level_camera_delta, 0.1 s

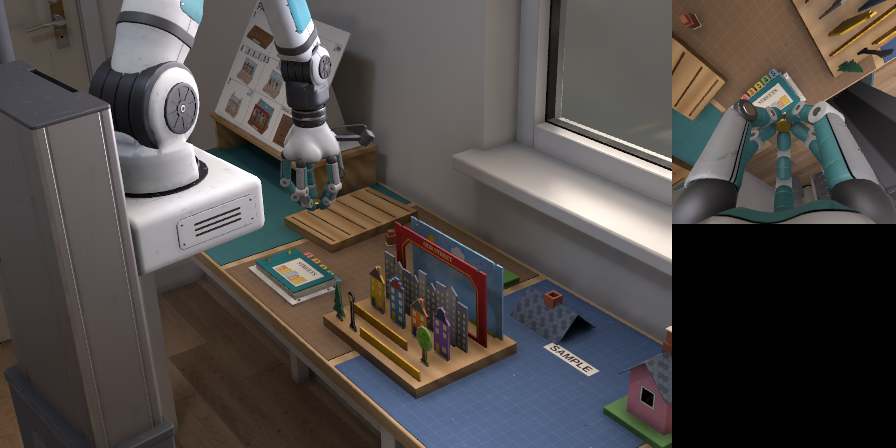R -77 742 1580, 0 100 -1, -86 0 -51, 18, tips 0 -17 145, 16 -5 145, 10 13 145, -10 14 145, -17 -5 145. Base. Camera 929, -2 45 89, 100 5 0

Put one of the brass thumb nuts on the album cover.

R453509536501477501485t500502499i497501498m498497498r502497499l504501498
